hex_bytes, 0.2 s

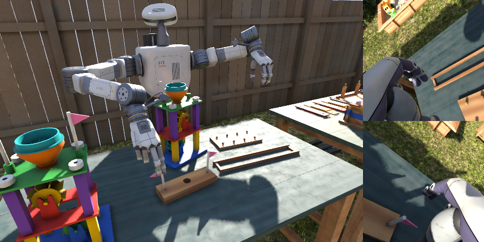R -98 374 553, 4 100 4, 43 2 -90, 96, tips 14 -9 124, 24 103 125, 6 103 125, -10 40 66, -21 39 60. L 357 227 979, 0 100 0, -39 0 92, 60, tips 15 -9 124, 24 -84 125, 6 -84 125, -10 -40 66, -22 -40 59. Base. Camera 529, -1 40 92, 100 4 0

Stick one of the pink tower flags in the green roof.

7FA7F28108028357373097FF8A67FD7FB77B802801769800800800800800800800800800800800800800603800800800800800800800800800800800800800800800800800800
